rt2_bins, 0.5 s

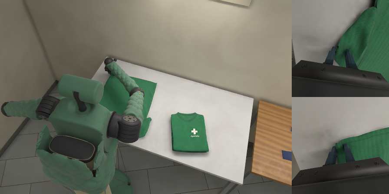R 912 215 836, 21 0 -98, 1 -100 0, 25. L 415 281 836, 1 0 -100, -3 -100 0, 31. Base. Camera -559 -487 2609, 58 14 -80, 27 -96 2

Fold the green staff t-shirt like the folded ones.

0 127 127 128 127 128 128 220 128 127 128 127 128 128 205 128 128 128
